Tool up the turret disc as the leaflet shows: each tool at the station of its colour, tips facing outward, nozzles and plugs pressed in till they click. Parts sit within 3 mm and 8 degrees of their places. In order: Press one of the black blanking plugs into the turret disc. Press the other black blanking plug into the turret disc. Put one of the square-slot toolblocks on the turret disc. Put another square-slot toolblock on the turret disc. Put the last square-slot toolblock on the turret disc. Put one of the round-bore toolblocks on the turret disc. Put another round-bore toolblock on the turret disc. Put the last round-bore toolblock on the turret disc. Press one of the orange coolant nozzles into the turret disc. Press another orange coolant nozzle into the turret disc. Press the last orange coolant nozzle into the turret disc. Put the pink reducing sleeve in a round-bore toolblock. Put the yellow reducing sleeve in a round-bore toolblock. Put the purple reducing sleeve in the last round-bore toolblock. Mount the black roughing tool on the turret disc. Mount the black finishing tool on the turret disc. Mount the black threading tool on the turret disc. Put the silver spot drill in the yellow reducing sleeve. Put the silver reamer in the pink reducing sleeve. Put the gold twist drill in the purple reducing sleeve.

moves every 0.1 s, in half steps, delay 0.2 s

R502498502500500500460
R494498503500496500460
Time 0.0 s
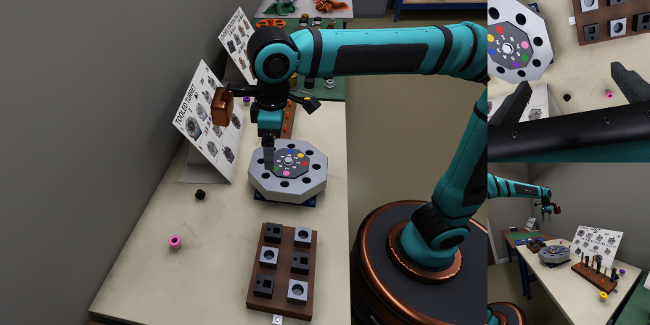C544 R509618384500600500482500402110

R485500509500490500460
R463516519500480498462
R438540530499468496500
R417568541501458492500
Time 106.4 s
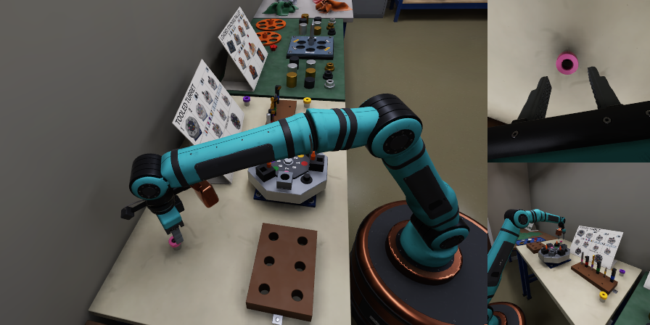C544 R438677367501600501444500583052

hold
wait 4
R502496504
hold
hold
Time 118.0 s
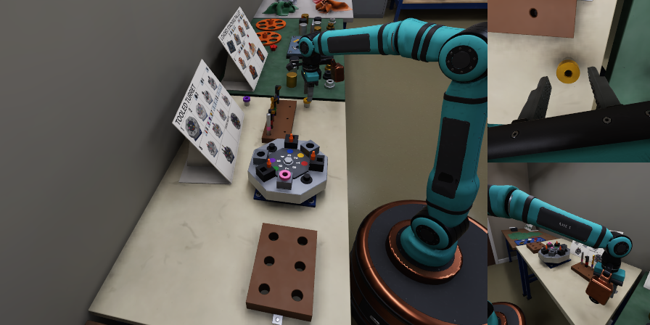C544 R557679538500600500492500600052

R498522498
R498528498
R500522498500500500470
R502512496
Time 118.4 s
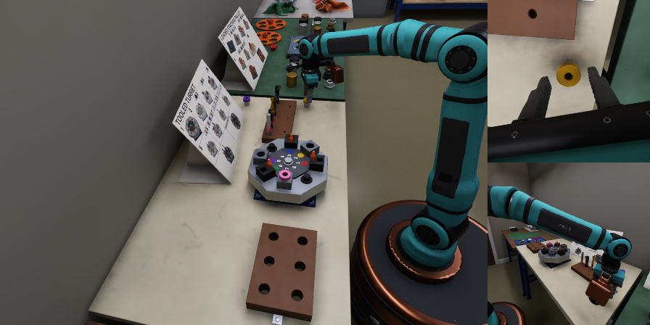C544 R557682538500600500492500600052

hold
hold
R502498496
R501486492500498500500
R500470480500494500500
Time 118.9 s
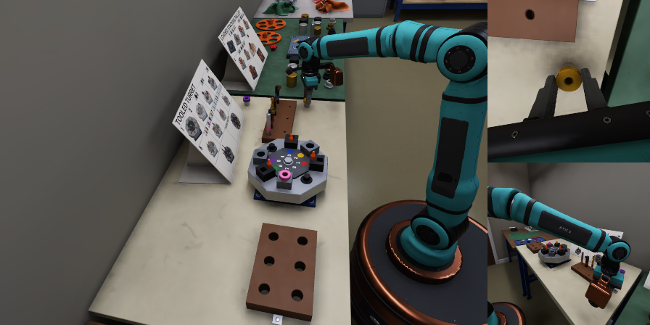C544 R557684538500600500492500600033

R494446447500482500500
R490432411500468500500
R485428377500456500500
R482430361500450500500
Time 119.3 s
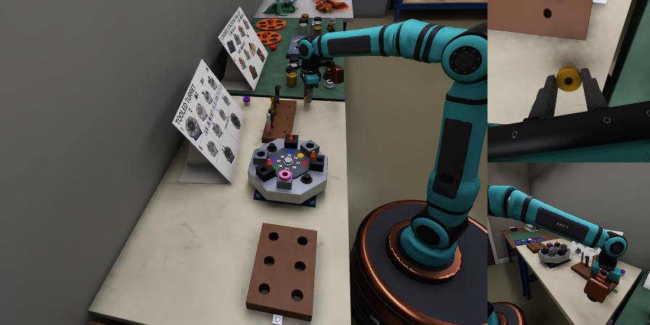C544 R556679533500600500486500599033

R482436351500446500500
R481442348500446500500
R481446346498444499500
R480448346497444501500
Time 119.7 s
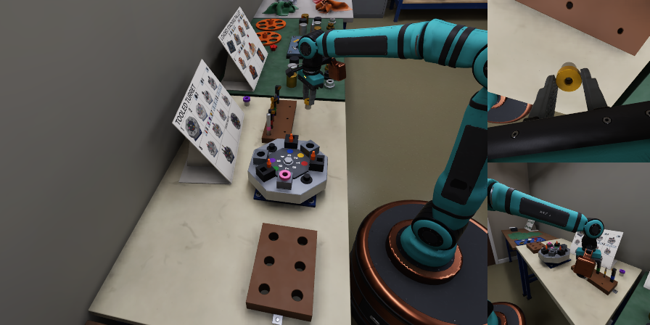C544 R553667509500600501456499590033

R479450344497444501500
R479452344499444502500
R480456342499444501500
R479460343499444501500
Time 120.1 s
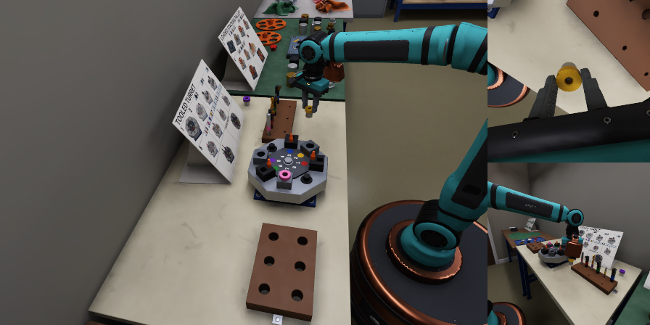C544 R549659482500600501429500570033

R481466346497444500500
R481470354497446499500
R485480375497454499500
R488492399498464501500
